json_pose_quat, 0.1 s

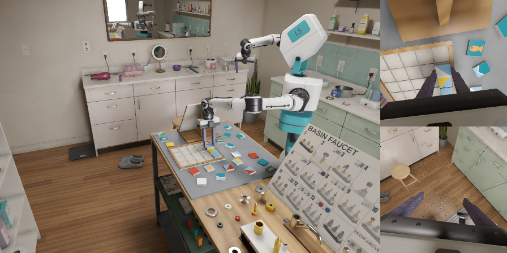R 441 -283 337, 0 -50 -87, -100 0 0, 128. L 501 394 43, -12 12 -99, -71 -71 0, 46. Base. Camera 101 1706 850, 33 -83 -45, -93 -38 1
{"right": {"position": [0.441, -0.283, 0.337], "rotation": [0.183, 0.682, -0.683, 0.183], "gripper": 0.128}, "left": {"position": [0.501, 0.394, 0.043], "rotation": [0.033, -0.920, 0.381, 0.080], "gripper": 0.046}, "base": [0.000, 0.000, 0.000]}

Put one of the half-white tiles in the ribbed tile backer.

{"right": {"position": [0.441, -0.283, 0.336]}, "left": {"position": [0.500, 0.394, 0.037], "gripper": 0.036}}
